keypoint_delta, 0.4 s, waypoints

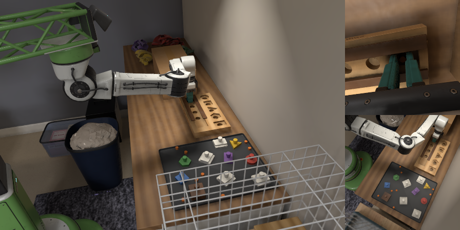R 39 812 1317, 0 100 0, -20 0 98, 17. Base. Camera 852, -4 57 82, 100 7 0

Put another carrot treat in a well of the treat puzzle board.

R522458468501500490498500504 B500500500
